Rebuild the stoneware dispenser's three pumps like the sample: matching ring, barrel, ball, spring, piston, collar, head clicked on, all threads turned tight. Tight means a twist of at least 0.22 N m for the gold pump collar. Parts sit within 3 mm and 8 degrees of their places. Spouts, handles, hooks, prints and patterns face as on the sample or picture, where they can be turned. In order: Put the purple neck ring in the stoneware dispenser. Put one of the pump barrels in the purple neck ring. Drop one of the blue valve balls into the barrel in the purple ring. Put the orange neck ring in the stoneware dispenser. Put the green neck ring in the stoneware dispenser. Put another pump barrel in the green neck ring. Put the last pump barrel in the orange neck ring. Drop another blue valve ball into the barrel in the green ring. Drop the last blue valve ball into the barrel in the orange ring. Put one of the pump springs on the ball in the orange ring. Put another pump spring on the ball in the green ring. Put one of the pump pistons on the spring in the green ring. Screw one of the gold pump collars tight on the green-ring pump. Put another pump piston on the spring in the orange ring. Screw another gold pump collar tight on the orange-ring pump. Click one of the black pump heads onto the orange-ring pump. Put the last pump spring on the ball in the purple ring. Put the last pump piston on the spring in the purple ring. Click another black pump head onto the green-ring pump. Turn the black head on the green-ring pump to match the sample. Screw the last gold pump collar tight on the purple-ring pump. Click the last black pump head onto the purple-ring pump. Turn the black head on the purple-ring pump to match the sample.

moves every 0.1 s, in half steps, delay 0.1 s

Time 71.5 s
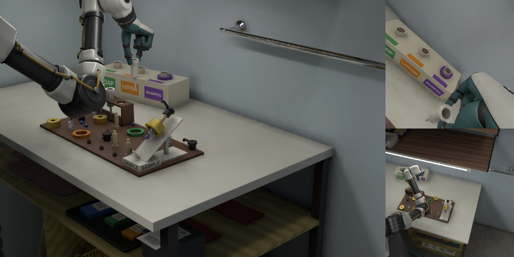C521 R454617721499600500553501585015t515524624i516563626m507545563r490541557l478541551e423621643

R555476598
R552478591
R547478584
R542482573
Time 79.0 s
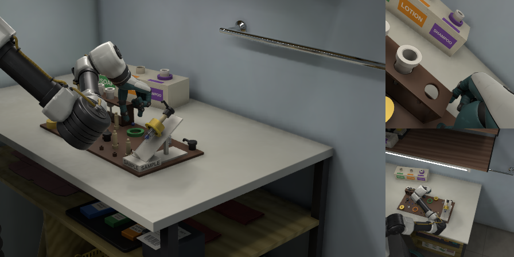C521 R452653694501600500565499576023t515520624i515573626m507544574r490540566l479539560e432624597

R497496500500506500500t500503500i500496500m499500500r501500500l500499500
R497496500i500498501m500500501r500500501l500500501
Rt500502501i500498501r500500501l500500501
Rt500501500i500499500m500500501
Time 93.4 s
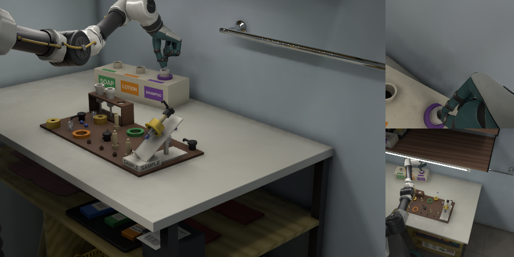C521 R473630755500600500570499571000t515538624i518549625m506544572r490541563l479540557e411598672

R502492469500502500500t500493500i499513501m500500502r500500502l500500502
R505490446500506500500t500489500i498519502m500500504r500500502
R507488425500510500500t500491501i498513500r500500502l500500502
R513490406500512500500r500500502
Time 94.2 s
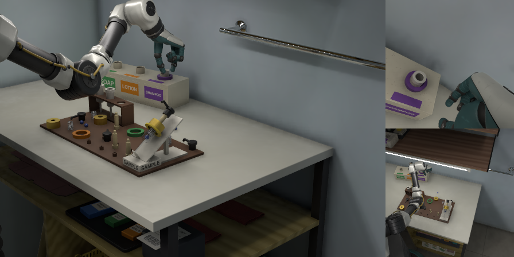C521 R476629733501600501577499564011t515528624i516565626m506544575r490540566l478539559e420617652

R514538398498518501500t500501500
R513550403498518501500
R512556409500518500500
R510562413500516500500t500501500
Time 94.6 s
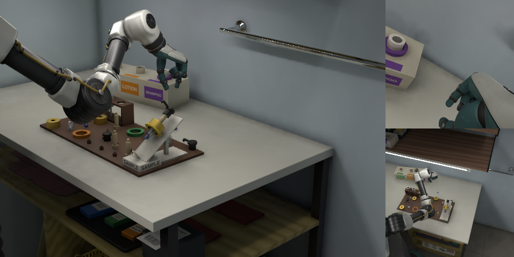C521 R480637710501600500585499553010t515529624i515565626m506544575r490541566l478539559e430622629

R509560418500514500500
R508552434501510502500
R506542451500506500500
R503532473
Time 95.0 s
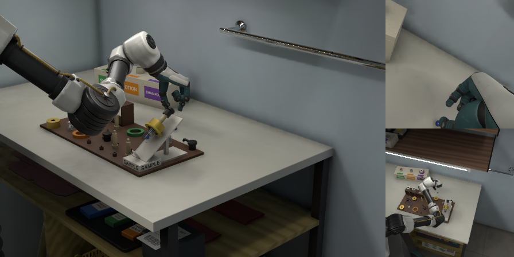C521 R483650694501600501590499544009t515530624i515565626m506544575r490541566l478539559e437619606

R500522490498502501500
R499510498
hold
hold
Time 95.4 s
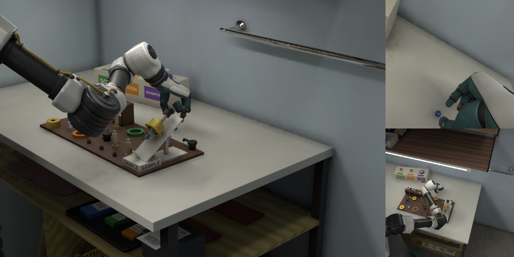C521 R483655691500600500590500543009t515530624i515565626m506544575r490541566l478539559e438618602

hold
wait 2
R497498502
hold
hold
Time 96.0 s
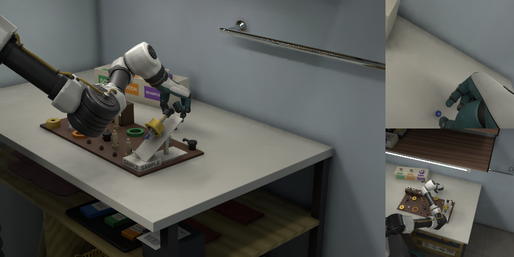C521 R483655691500600500590500543009t515530624i515565626m506544575r490541566l478539559e437618603

R499496498
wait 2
R497500500
R498504501
R498512501
R498520501
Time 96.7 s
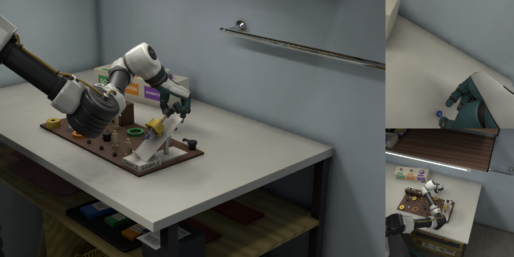C521 R483656691500600500590500543009t515530624i515565626m506544575r490541566l478539559e437619603

R497520500
R497516500
R499506498
hold
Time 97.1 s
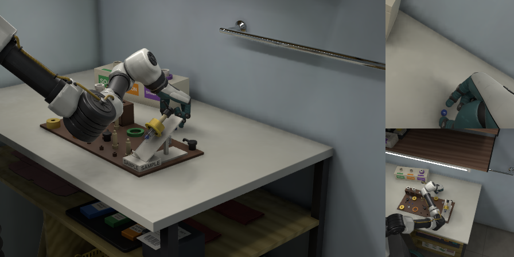C521 R483660692500600500590500543009t515530624i515565626m506544575r490541566l478539559e435622604

hold
Rt500501501i500497500
R497496500t501504500i501495500
Ri501494500
Rt500505500i501494500
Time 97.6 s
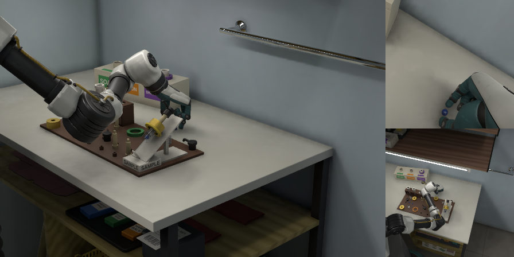C521 R483661691500600500590500543007t515531625i515563626m506544575r490541566l478539559e434622604

Rt500504500i501495500
Rt500504500i501494500
R497498500t500502499i500496498m500500499r500500499
Rt500503499i500495498m500500497r500500498l501500498
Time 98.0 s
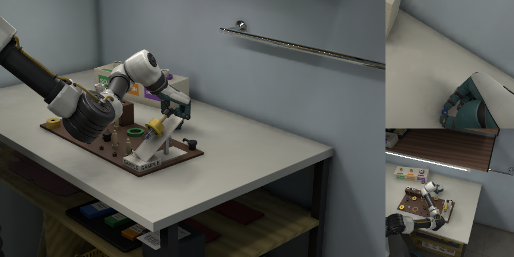C521 R483660692500600500590500543001t515535625i516558627m506544575r490541566l478539559e434622604

Rr500500497
Rm500500497r500500497l501500497
Rm500500497
hold
hold
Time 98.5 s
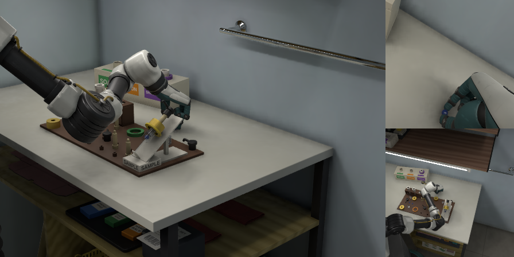C521 R483661692500600500590500543001t515534625i516557626m506544570r490540563l479539556e434622604

R498492501
R498484501
R497470510
R494458519502498499500
R491448542502496499500
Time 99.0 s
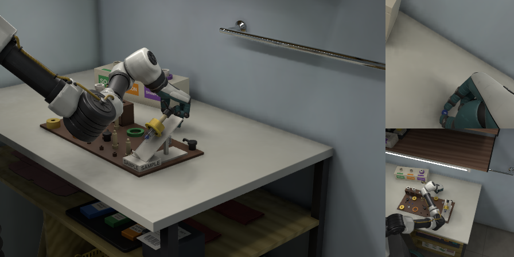C521 R483659692500600500590500543001t515534625i516557626m506544569r490540563l479539556e435622605

R488444564500494500500
R485440581500490500500
R483438587500488500500
R484440589499486498500
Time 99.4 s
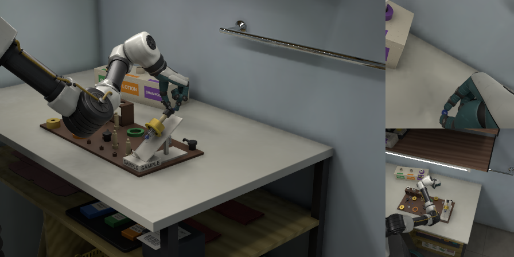C521 R481650701500600501589500546001t515534625i516557626m506544569r490540563l479539556e431625620

R483442592499486498500
R482446593500484500500
R482450593502484499500
R481454596502486499500
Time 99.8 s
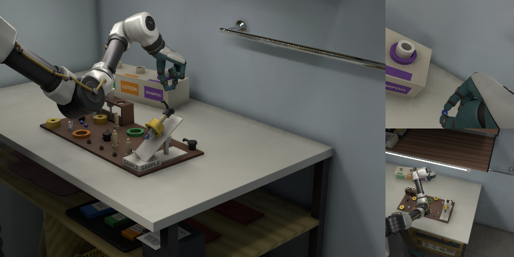C521 R478638722500600500583500555001t515534625i516557626m506544569r490540563l479539556e422622643

R483460597502486499500
R483464597502488499500
R483470592502488499500
R485478578502492499500
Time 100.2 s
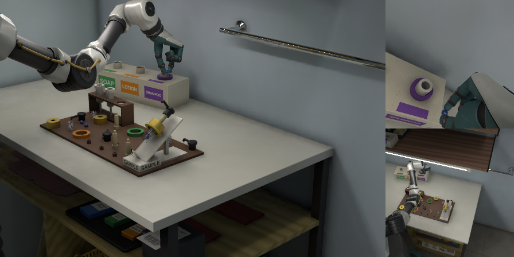C521 R475630741500600500578500563001t515534625i516557626m506544569r490540563l479539556e415610663

R490488560
R492502533502498499500
R494510512t501504499r500501499l500501499
R497510500
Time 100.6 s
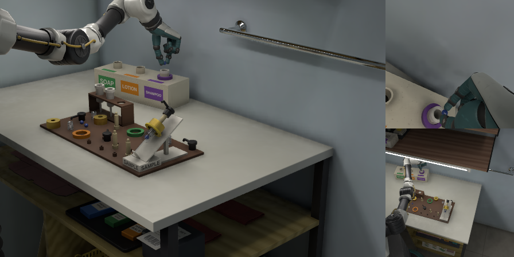C521 R473628754500600500575500566001t515534625i516557626m506544569r490540563l479539556e410597673

hold
hold
R498496497
hold
hold
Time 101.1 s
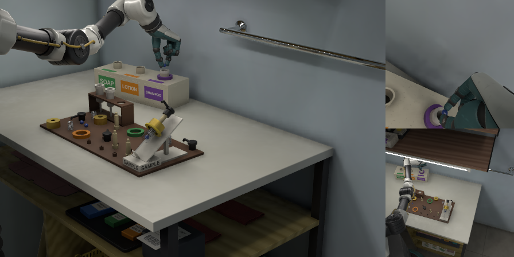C521 R473630755500600501575499566001t515534625i516557626m506544569r491541562l479540555e410598673

hold
R498496494
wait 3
R498498497499500498500
R499502498497500500500
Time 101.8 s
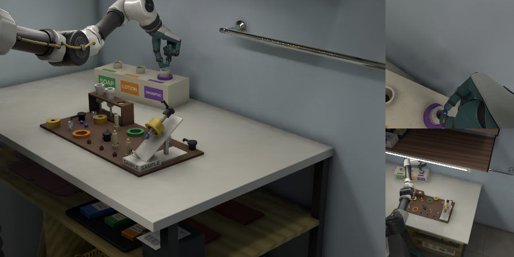C521 R473630754500600501575499566001t515534625i516557626m506544569r491541562l479540555e410598673

R499504498
R499504498
hold
hold
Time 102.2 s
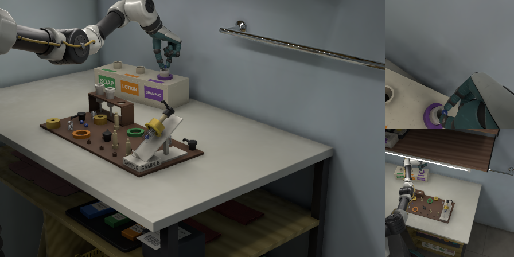C521 R473631755500600500575500566001t515534625i516557626m506544569r491541562l479540555e410597673

hold
Rt500503499i500497499
R496494498t500501500i500499500
Rt500499500i500501500
R496492498t500497500i500503500
R496484495t500495500i499505500
R494474492t500484499i499517499m500500502r500500502l500500502
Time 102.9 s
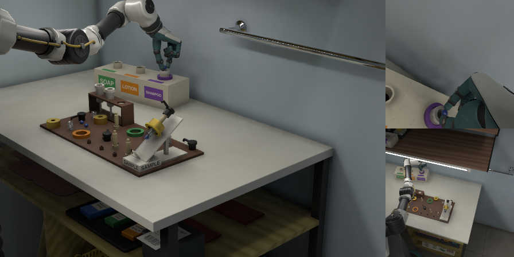C521 R473631755500600499575500566003t515533625i516558626m506544569r491541562l479540555e410597673

R483476477t500475499i499527499
R470484460500502500500t500476499i500527499m500500502
R459494441t500484500i500517500m500500502r499500502l500500502
R450496430500504500500m500500503
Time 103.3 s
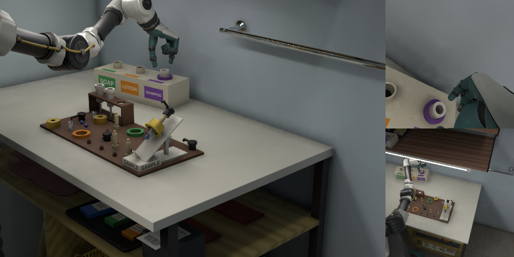C521 R471628751501600500575500566037t515511624i515583625m506544571r491541563l479540557e410603670

R442498418500504500500i500501500
R436498410500506500500r500499501l500499501
R431500404498506501500
R430504402498508501500
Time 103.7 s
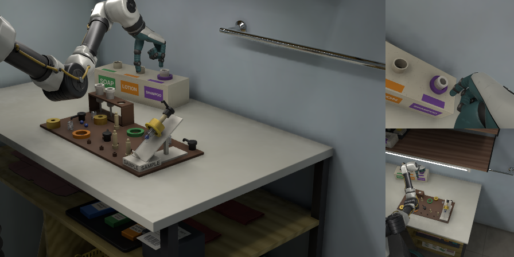C521 R460628736501600501577499564048t515504624i515590625m506544574r490541565l478540559e410620658

R430506402498508501500
R430512402498508501500
R431514404498508501500
R433520406498508501500
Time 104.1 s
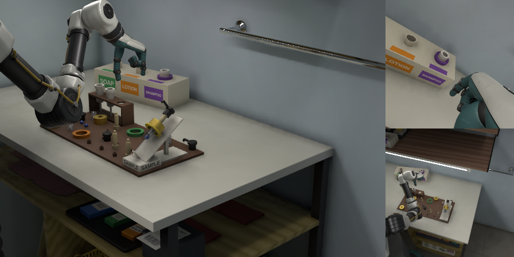C521 R449630719501600501580499560048t515504624i515590625m506544574r490540566l478539559e408633643

R433524406500508503500
R433530406498508501500
R432532408498508501500
R432534408498508501500
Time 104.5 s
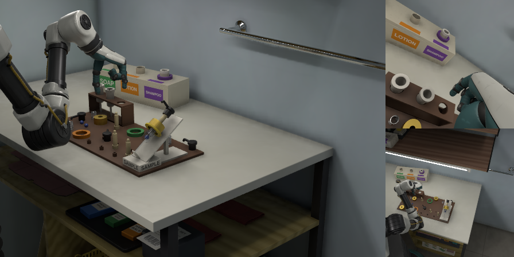C521 R435635698501600501583499555048t515504624i515590625m506544574r490540566l478539559e401642628

R433536410500508500500
R435538412500506500500
R446544428498506501500
R462552449498504501500
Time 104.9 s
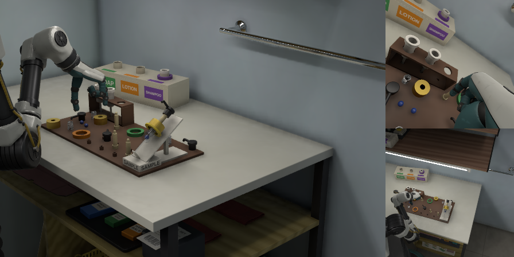C521 R422642681501600501586499551048t515504624i515590625m506544574r490540566l478539559e384650613

R481550474
R492542489
R496524498
hold
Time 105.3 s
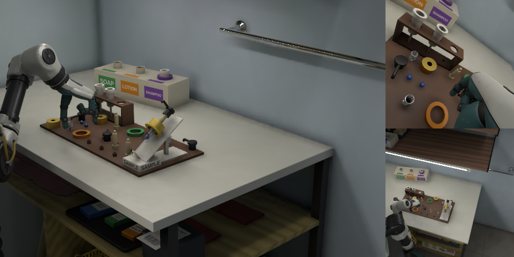C521 R417652674501600500587499550048t515504624i515590625m506544574r490540566l478539559e374651601

hold
hold
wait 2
R500498503
R499498506
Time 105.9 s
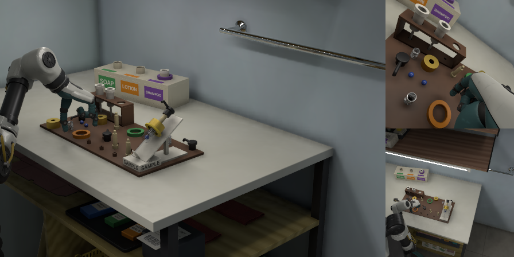C521 R417654674500600500587500550048t515504624i515590625m506544574r490540566l478539559e373651600

hold
hold
hold
R497502500t500505500i500495500
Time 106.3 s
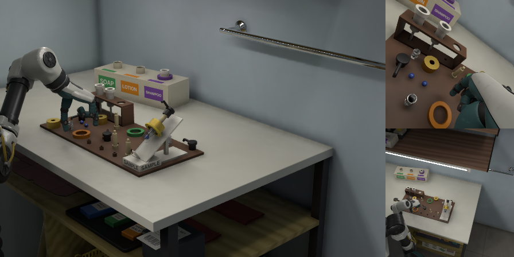C521 R417654674500600500587500550048t515504624i515590625m506544574r490540566l478539559e373651600

R497508500
R497514500t500505500i500495500
R497518500t500504500i500495500
R497518500t500504500i500495500
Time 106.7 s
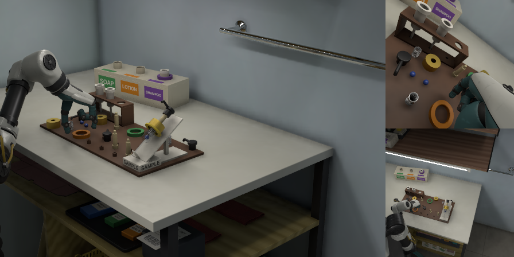C521 R417656674500600500587500550040t515508624i515584625m506544574r490540566l478539559e373651599

R498512501t500504500i500495500
R498506501t500504500i500495500
Rt500503500i500495500
Rt500504500i500495500
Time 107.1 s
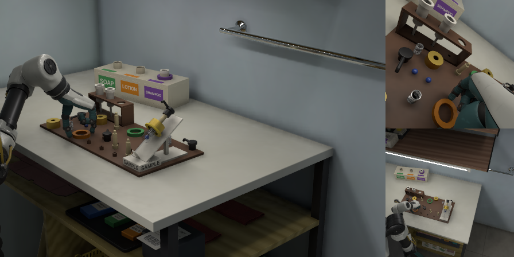C521 R417659674500600500587500550033t515513624i515578625m506544574r490540566l478539559e372651597

Rt500504500i500495500
Rt500504500i500495500
hold
Rt501507499i501492499m500500498r500500498l501500498
R498494501t501512499i501489498m500500497r500500497
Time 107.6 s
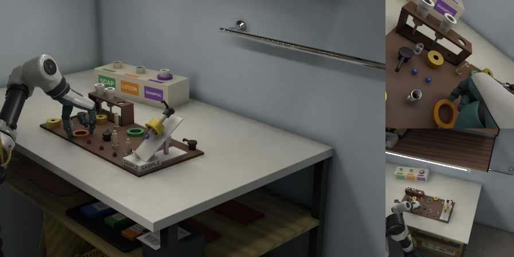C521 R417659674500600500587500550029t515515625i515574626m506544574r490540566l478539559e372651597

R498486501m500500497l501501497
R500472503t501513498i502487497m500500497r500500497
R506450508m500500497r500500497l501501498
R517434520500498500500m500500497l500500498
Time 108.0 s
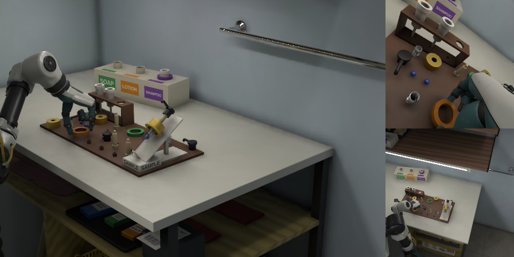C521 R417655674500600500587500550028t515516625i515573625m506544570r490540562l479540556e373651599

R538432541500494500500i501488498m500500497r500500497l500500498
R556440563500492500500
R567446574499490498500m500500497r500501497l500501498
R570448578500490500500
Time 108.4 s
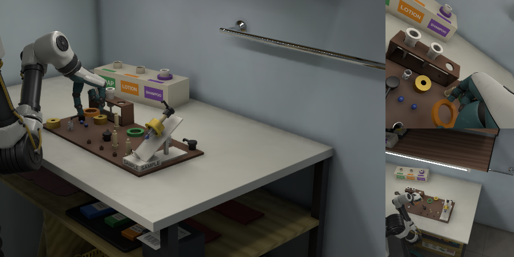C521 R426643683500600500585500553028t515516624i515574625m507544567r490540559l479540554e389649610

R570448578500488500500m500500497r500501498l500501498
R569450576502488499500
R564454580502486499500
R561458586502486499500m500501499r500501499l500501499
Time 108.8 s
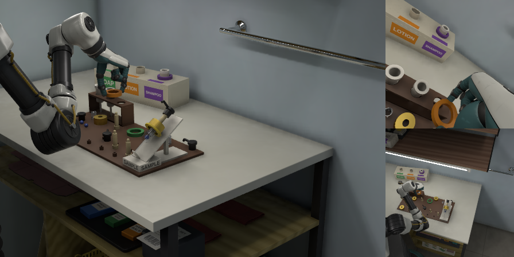C521 R440634699500600500580500560028t515516624i515574625m507544564r490541557l478541552e410639623

R556464593502486499500
R548472599502486499500
R540480605502486499500r499502499
R531488606502486499500
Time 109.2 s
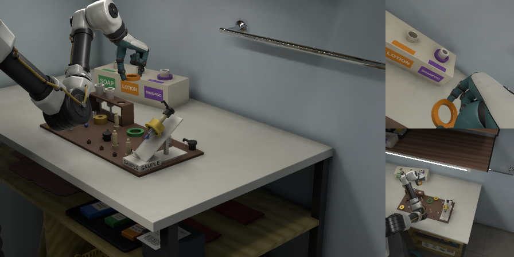C521 R450628715500600500575500566028t515516624i515574625m507545563r490542556l478542551e415630639

R524494609502486499500
R519500613502486499500
R514502614503488498500
R513504612503488498500
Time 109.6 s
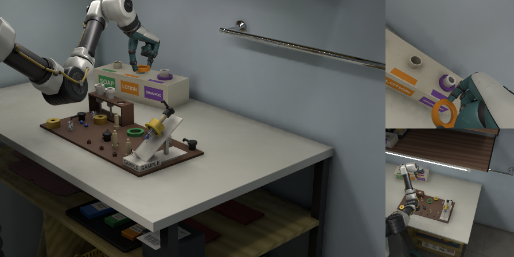C521 R457627737499600499569501573028t515516624i515574625m507545563r489543556l478542551e410620658

R512504603503490498500
R508502588500492497500
R503502565500494497500
R498500541
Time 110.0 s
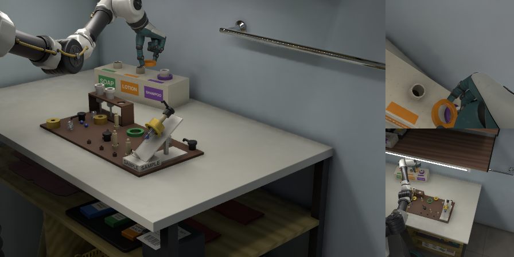C521 R460628759499600500563501577028t515516624i515574625m507545563r489543556l478542551e406604672

R497500517
hold
R496496501
hold
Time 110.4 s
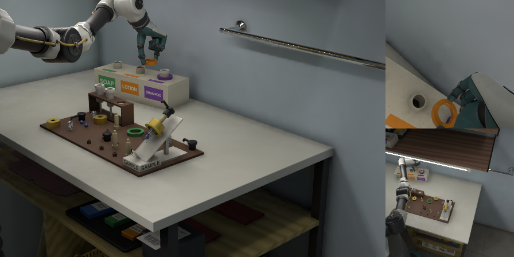C521 R461629762500600500563500578028t515516624i515574625m507545563r489543556l478542551e405597676

hold
hold
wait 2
R495496494
hold
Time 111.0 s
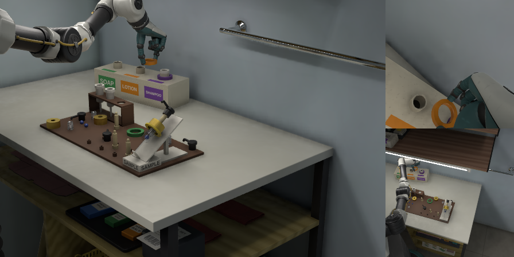C521 R460629763500600500563500578028t515516624i515574625m507545563r489543556l478542551e405597676

hold
hold
B501501499
B505508495
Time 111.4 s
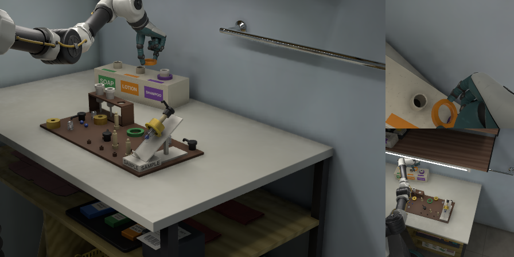C521 R460629762500600500562500578028t515516624i515574625m507545563r489543556l478542551e405598676

B514519487
B523532479
B530541473
B532545471
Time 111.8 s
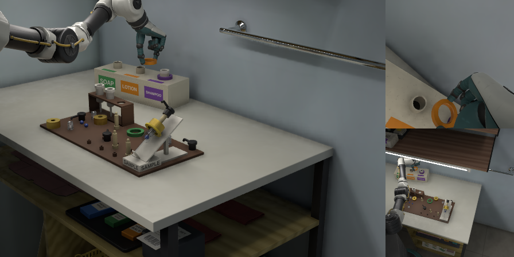C521 R459629764500600500566500575028t515516624i515574625m507545563r489543556l478542551e401598679

R499496498 B530542472
B523533477
B514519486
B506510493
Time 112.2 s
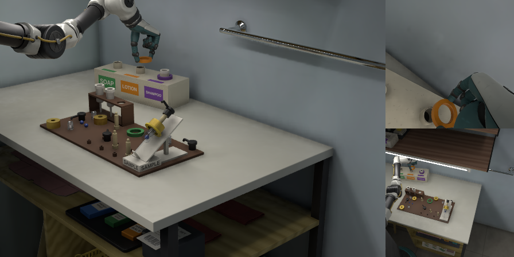C521 R456629769501600500571500570028t515516624i515574625m507545563r489543556l478542551e392598688

B506512492
B513525484
B522539475
B527547471
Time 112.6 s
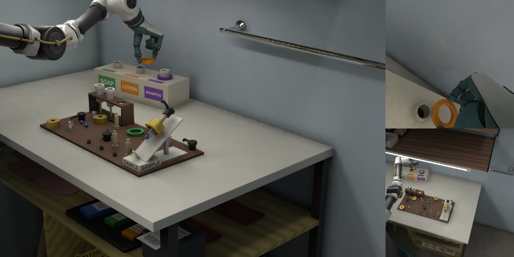C521 R458629766500600501573500568028t515516624i515574625m507545563r489543556l478542551e389598690

Rt502513499 B527548471
B523542475
B516530481
B508514490
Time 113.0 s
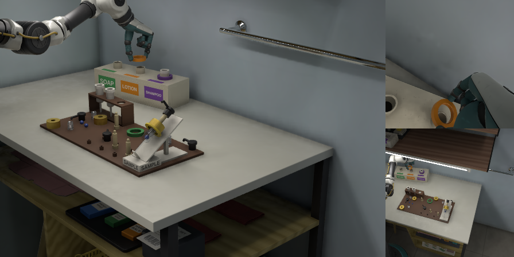C521 R450629774501600500578500562028t516516625i515574625m507545563r489543556l478542551e379598700

hold
hold
hold
hold
